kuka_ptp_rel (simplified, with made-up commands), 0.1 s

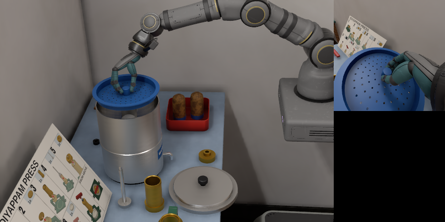R joints -8 50 -5 53 43 48 -22, 665 173 1040, -12 42 -90, 96 27 0, 17, tips 12 24 104, 17 53 105, 3 54 105. Torso joints 583. Base. Camera 348 1476 1780, 13 -84 -53, -99 -12 -5

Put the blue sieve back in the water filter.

PTP_REL {A1 0.17, A2 0.20, A3 0.59, A4 1.35, A5 0.46, A6 -1.54, A7 -1.32}
GRIP(2.8)
